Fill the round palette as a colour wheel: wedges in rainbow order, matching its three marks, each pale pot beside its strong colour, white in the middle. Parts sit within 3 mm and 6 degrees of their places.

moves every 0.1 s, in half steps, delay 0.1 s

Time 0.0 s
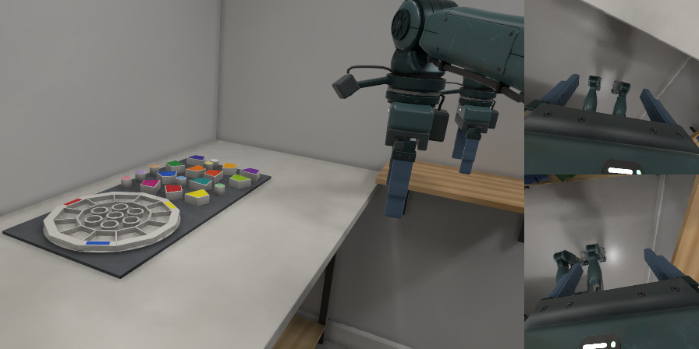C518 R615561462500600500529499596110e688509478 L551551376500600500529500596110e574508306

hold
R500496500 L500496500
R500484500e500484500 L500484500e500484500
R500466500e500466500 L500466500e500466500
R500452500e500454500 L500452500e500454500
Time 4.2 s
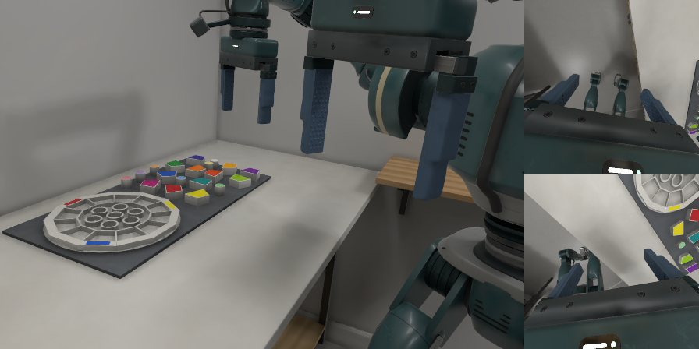C518 R495536427500600501441500581110e526484496 L526526325500600500441500580110e596483301

B512485534
B508489525
B505493515
hold
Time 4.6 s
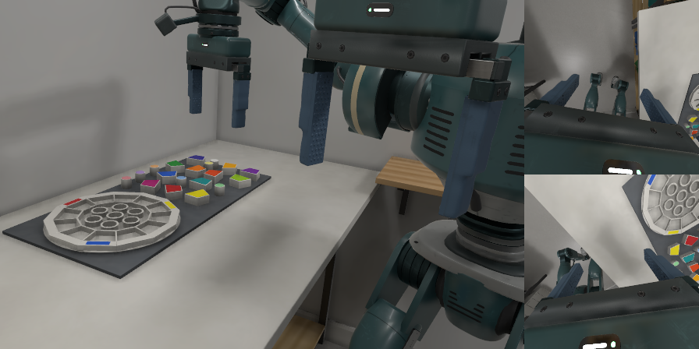C518 R485536417500600501433499574110e509484488 L526526318500600500432500574110e598483302

hold
hold
hold
hold
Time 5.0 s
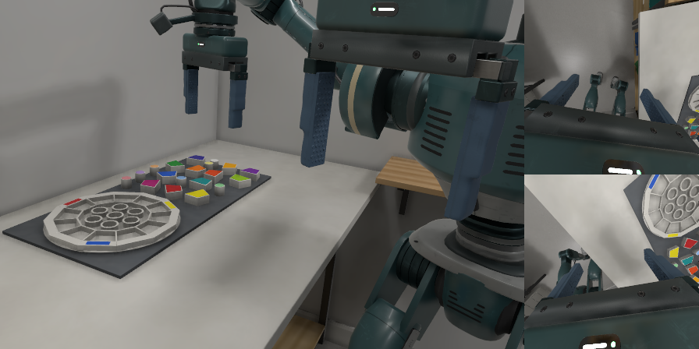C518 R485535416500600500432499574110e507484487 L526526318500600500432500573110e599483302

R498508516500500500497
R494514533500498500487
R492520545
R491522549500498500500
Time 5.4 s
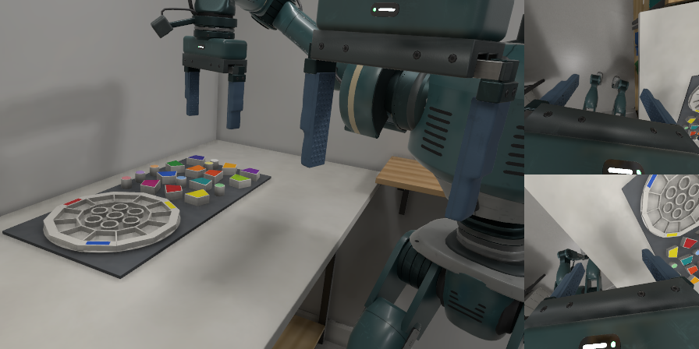C518 R484537419500600500432500573098e507488490 L526526317500600500432500573110e599483302

R490522551500498500500
R490522551502496501490e505572535
R490524551502496501500e525534533
R491526554503496500500e551482535
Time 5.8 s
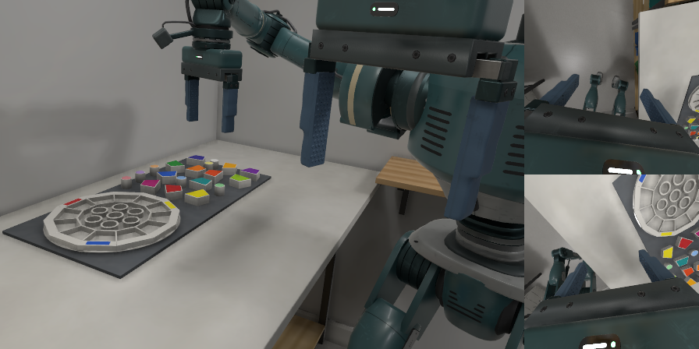C518 R482542430500600500431500572088e508503499 L526526318500600500432500573110e599483302

R491526559e568448531
R491528562500498500500e570448525
R486534576500496500490e570464525
R480546599500496500500
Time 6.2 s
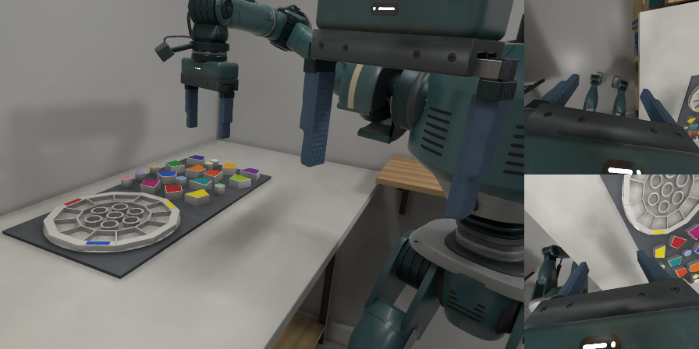C518 R480547442500600500429500571087e520497505 L526526318500600500432500573110e599483302

R477554619500496500488
R477556625500494500500
R477556625500494500487
R475558625500494500500
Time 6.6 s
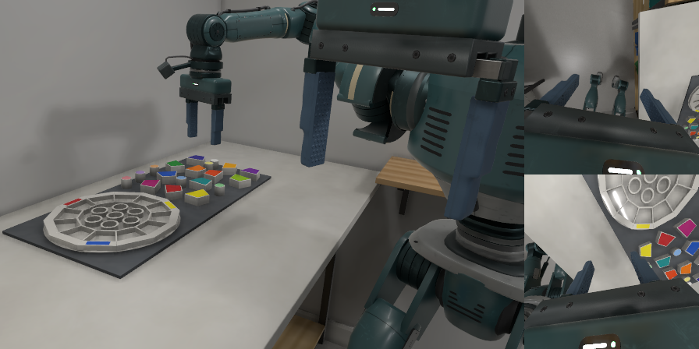C518 R475558465500600499427500568066e534493510 L526526318500600500432500573110e599483302

R475558628503494500488
R476558627503494500500
R475556625502494501500
R475556625500494500500
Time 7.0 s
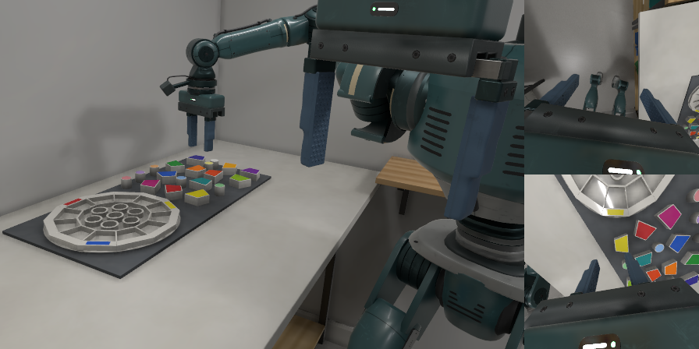C518 R470570492500600500424500565045e539495512 L526526318500600500432500573110e599483302

R475558625500494500500
R473558624502494501500
R473558624503494500500
R473558624503494500500
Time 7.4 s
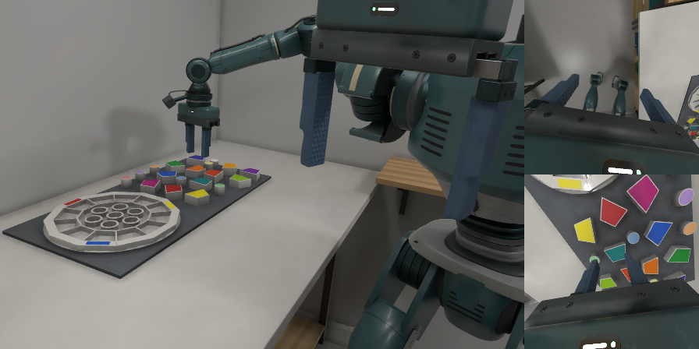C518 R465581518500600499422500562045e536502514 L526526318500600500432500573110e599483302

R474552613
R478542592500496500500
R483530560
R489520530502498501500
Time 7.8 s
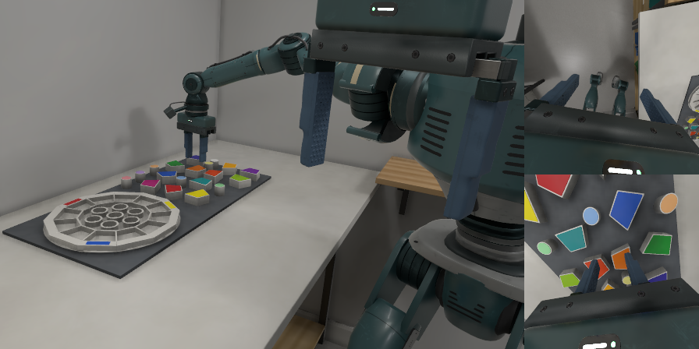C518 R461592542500600500420501559045e525513512 L526526318500600500432500573110e599483302

R495514509
R497510500
R497506498
hold
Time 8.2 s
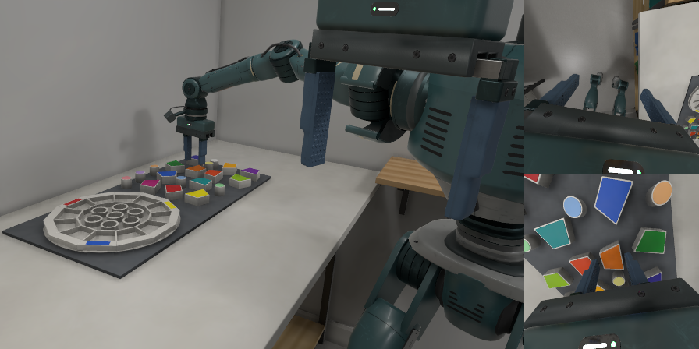C518 R460595546500600500419500559045e522516511 L526526317500600500432500573110e599483302

hold
hold
R504518501
R506534502498502499500
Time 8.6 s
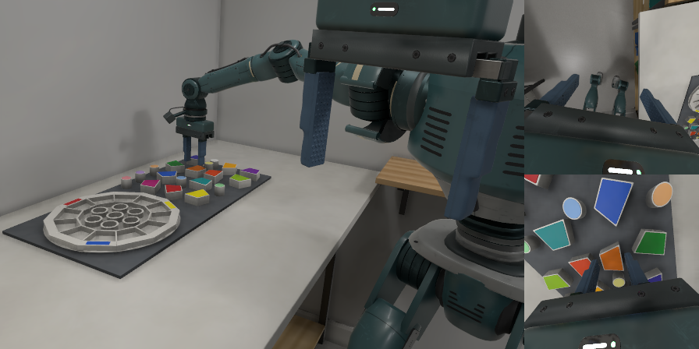C518 R460596546500600500419500559045e521516511 L526526318500600500432500573110e599483302

R504538501
R500528500500502500460
R500514500500500500460
R500504500500500500460
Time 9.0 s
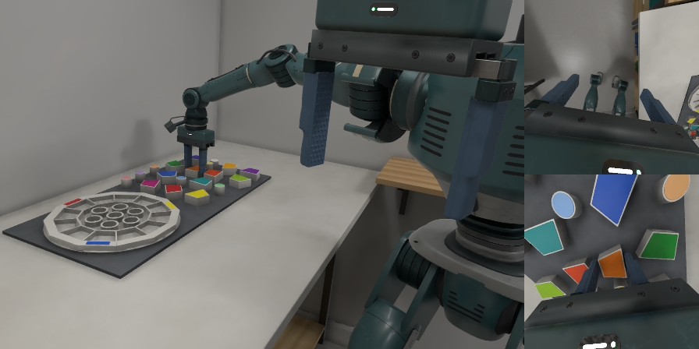C518 R461603546500600500420500560042e520519510 L526526318500600500432500573110e599483302

R500500500500500500490
R500500500500500500490
R500500500500500500490
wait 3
R500480500
R498458499
